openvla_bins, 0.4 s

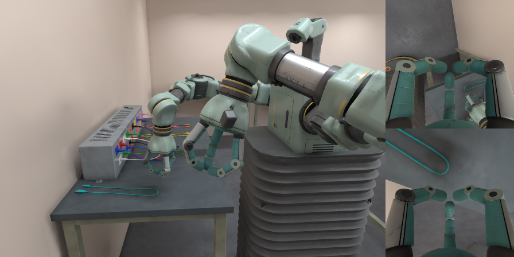R -109 159 837, -5 95 31, 99 8 -6, 13, tips 0 -14 132, 13 7 133, -12 7 133. L 24 83 465, -34 93 14, -86 -24 -45, 12, tips 0 14 132, 12 -7 132, -12 -7 133. Base. Camera 487, -2 -95 -30

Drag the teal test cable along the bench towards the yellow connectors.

129 152 134 127 130 120 24 128 128 128 128 128 128 128 128 128 128 128 128 128 128 128 23 128 128 128 128 128 128 128 128 128 128 128 128
